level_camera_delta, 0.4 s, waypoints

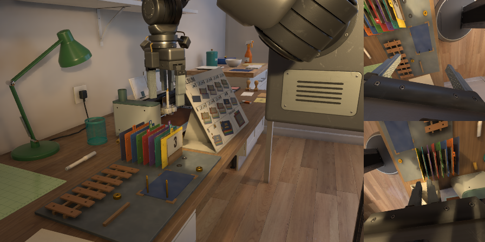R -50 161 918, 1 100 0, -90 1 44, 13. L -45 152 716, 0 100 0, 62 0 -79, 110. Base. Camera 422, -1 29 96, 100 2 0

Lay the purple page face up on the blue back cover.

R479591511500499501500 L501513499500500500500
